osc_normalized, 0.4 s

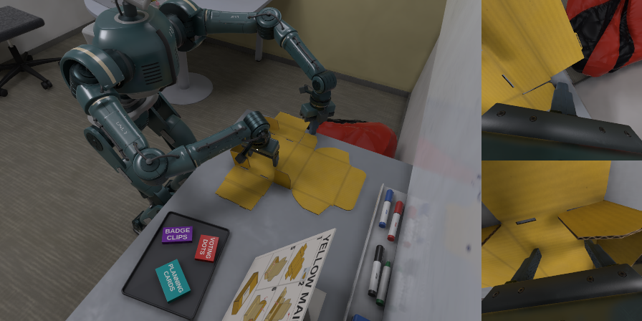R 502 -10 767, 1 35 -94, -100 2 0, 84. L 603 209 765, 1 2 -100, 68 73 2, 0. Base. Camera 773 -712 1531, -31 62 -72, 88 47 3

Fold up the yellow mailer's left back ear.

[0.000, 0.000, 0.000, 0.000, 0.000, 0.000, -0.52, -0.002, -0.041, 0.121, 0.000, -0.003, 0.245, 1.00, 0.000, 0.000, 0.000]
